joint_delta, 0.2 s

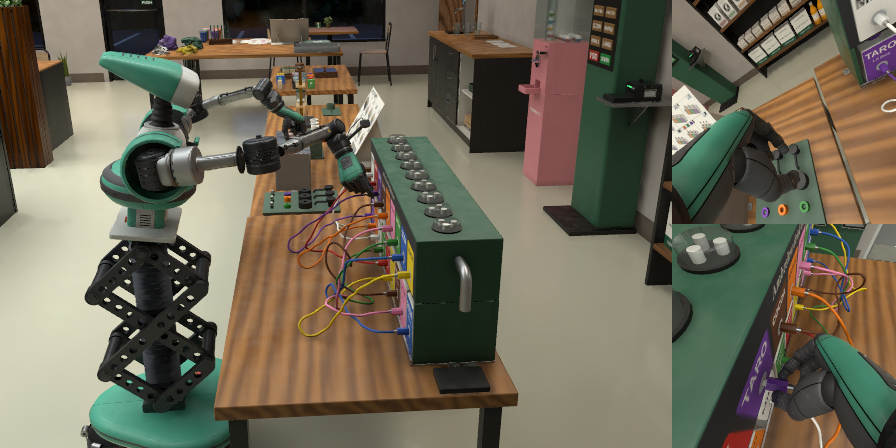R joints 106 14 -96 66 62 -100 161, 668 -107 207, 55 9 -83, -14 -97 -20, 6, tips 13 34 124, 15 63 126, 7 45 63, -10 43 56, -22 42 51. L joints 115 84 -87 123 74 -81 49, 472 329 263, 1 0 -100, -99 -17 -1, 13, tips 15 -27 124, 15 -67 125, 6 -43 74, -10 -40 66, -22 -39 60. Torso joints 227. Base. Camera 309 -2096 875, 12 93 -36, 99 -13 -2

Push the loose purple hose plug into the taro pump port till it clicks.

R497514499544492483544503t501497500i500502500m500500500r500500500l500500500 L500500500500500500500501t500500500i499500500m500500500r500500500l500500500 B500500500
